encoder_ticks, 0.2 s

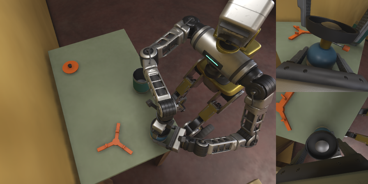R joints 89 -5 -79 66 -96 100 138, 459 86 116, 1 0 -100, -92 -38 -1, 95. L joints 7 27 -13 111 -99 53 -49, 459 87 35, 46 -84 -28, -88 -48 1, 89. Torso joints 304. Base. Camera 711 265 961, -28 -41 -87, -82 57 0
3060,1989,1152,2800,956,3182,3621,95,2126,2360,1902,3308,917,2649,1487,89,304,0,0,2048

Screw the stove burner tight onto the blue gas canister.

3056,1987,1155,2795,956,3183,3759,85,2125,2359,1903,3309,918,2648,1486,79,304,0,0,2048
